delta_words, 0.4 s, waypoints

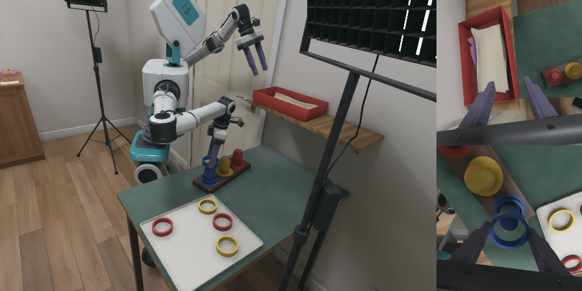R 11 584 932, -17 98 -3, 9 -1 -100, 74. L 215 233 1189, 46 88 -14, -73 28 -63, 55. Base. Camera 723, 4 48 88, 100 -8 0

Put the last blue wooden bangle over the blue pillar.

R right 1 down 9 away 2 tipaway 1 close 8 L right 0 B500500500
